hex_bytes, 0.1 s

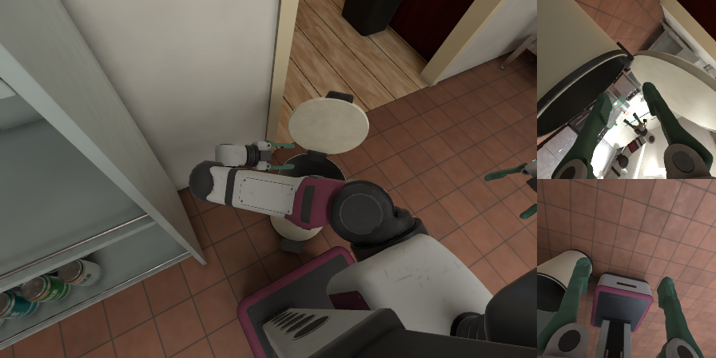R 650 565 255, 0 100 0, 47 0 -88, 100. L 118 729 444, 93 32 21, -2 -51 86, 48. Camera 1134, 6 90 44, 100 -7 0

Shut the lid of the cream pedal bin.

8008008008008008000008388C67527EA79879E843
